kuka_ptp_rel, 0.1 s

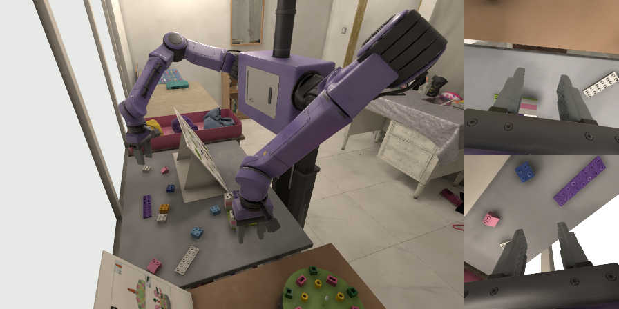R joints 113 25 42 87 -44 -68 106, 553 -172 172, 0 -1 -100, 69 73 -1, 44. L joints 149 46 -3 128 -66 -43 -50, 370 332 148, 1 -1 -100, 97 -25 1, 47. Torso joints 828. Base. Camera 615 673 667, -41 -75 -53, -88 48 0

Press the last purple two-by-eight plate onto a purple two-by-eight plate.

R: PTP_REL {A1 -1.58, A2 -3.46, A3 -0.66, A4 -3.72, A5 2.09, A6 0.49, A7 5.75}
L: PTP_REL {A1 0.16, A2 0.27, A3 -0.22, A4 -0.18, A5 0.02, A6 -0.16, A7 -0.30}
